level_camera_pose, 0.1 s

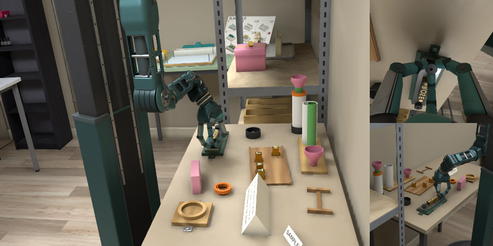R 39 603 1307, 0 100 0, -89 0 45, 19, tips 0 -17 151, 15 9 151, -17 10 150. Base. Camera 647, -4 36 93, 99 10 0
R510651577500600500411500545019t500500500i500500500m500500500 B500500500

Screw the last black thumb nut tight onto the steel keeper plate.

R510650578500600500443500582004t500519490i477487485m523487486
